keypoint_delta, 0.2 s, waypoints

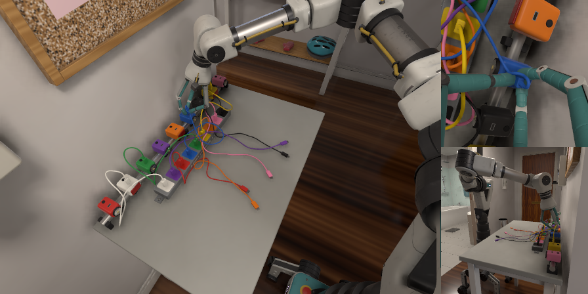R -139 599 637, -33 94 -4, -77 -24 59, 3, tips 0 -4 191, 8 5 202, 5 8 198. Base. Camera 681, -3 79 62, 100 4 0

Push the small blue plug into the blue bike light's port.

R502512497560517454456487555t500525489i443466457m544464463 B500500500
